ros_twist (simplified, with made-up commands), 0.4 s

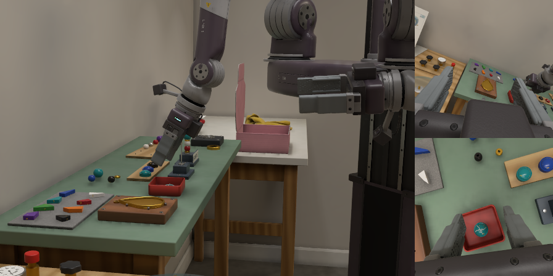R 394 -227 981, 33 -32 -89, -71 -70 -1, 60. L 344 208 1160, 78 -63 -7, -60 -77 21, 94. Base. Camera 982 945 1245, -51 -84 -17, -86 52 1

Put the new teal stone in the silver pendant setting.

right_twist: {linear: {x: -0.008, y: -0.146, z: -0.005}, angular: {x: 0.00, y: 0.01, z: -0.72}}
right_gripper: {position: 0.060}
left_twist: {linear: {x: 0.002, y: -0.001, z: 0.000}, angular: {x: 0.00, y: 0.00, z: 0.00}}
left_gripper: {position: 0.094}
cmd_vel: {linear: {x: 0.000, y: 0.000}, angular: {z: 0.000}}
